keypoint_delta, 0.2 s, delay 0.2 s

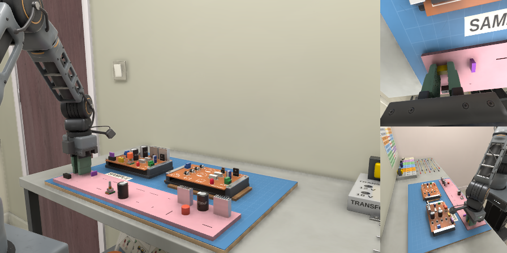R -327 271 857, 0 100 -1, 81 0 -59, 17. Base. Camera 306, 0 17 99, 100 1 0

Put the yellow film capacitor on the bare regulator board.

R500489499513500492487500512 B500500500
